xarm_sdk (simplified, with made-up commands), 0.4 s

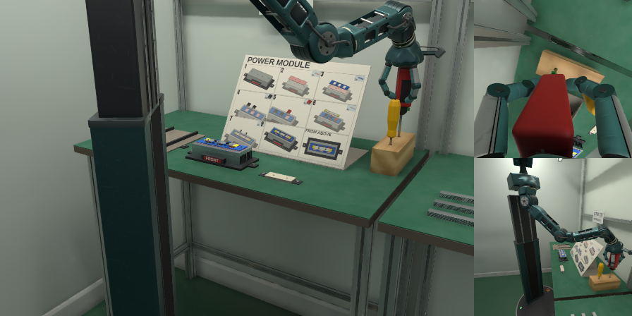R 565 342 990, 6 8 -100, -64 -76 -9, 38, tips 0 -31 152, 25 14 150, -18 11 147. Base. Camera 138 -1014 1303, -3 94 -34, 100 2 -1
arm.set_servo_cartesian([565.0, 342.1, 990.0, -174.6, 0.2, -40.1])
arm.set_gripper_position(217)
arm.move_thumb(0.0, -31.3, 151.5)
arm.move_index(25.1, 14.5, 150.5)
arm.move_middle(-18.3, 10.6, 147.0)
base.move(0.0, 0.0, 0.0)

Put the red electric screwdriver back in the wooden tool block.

arm.set_servo_cartesian([564.8, 342.1, 952.6, -174.6, -0.3, -40.1])
arm.set_gripper_position(130)
arm.move_thumb(0.0, -1.2, 138.0)
arm.move_index(-8.3, -5.2, 129.1)
arm.move_middle(9.6, -8.4, 124.2)
base.move(-0.1, 0.0, 0.0)
